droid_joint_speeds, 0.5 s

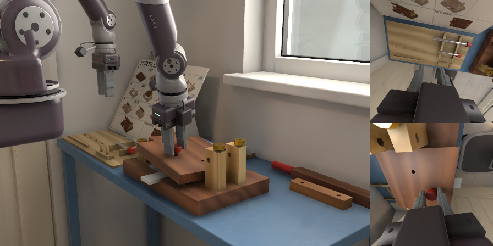R joints -10 13 62 82 46 14 50, 432 -83 114, 18 21 -96, -97 -9 -21, 30. L joints 19 26 31 85 0 39 -20, 453 328 192, -1 0 -100, -1 -100 0, 36. Torso joints 760. Base. Camera -123 -876 409, 58 78 -24, 80 -59 -1

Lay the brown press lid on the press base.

[0.03, -0.04, 0.10, -0.07, 0.08, 0.04, -0.10, 0.78, 0.00, 0.00, 0.00, 0.00, 0.00, 0.00, 0.00, 0.62, 0.000, 0.000, 0.000, 0.000]
